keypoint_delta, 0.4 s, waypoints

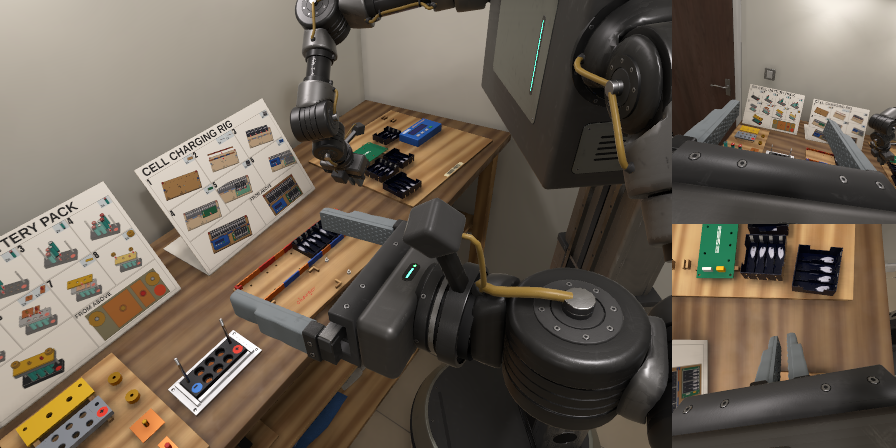R -12 658 978, 26 85 45, 88 -1 -47, 10. L -60 254 268, -85 7 53, 53 5 84, 110. Base. Camera 759, -6 63 77, 99 10 0

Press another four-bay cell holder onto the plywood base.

R502500545555496477537496456 L500500500 B500500500
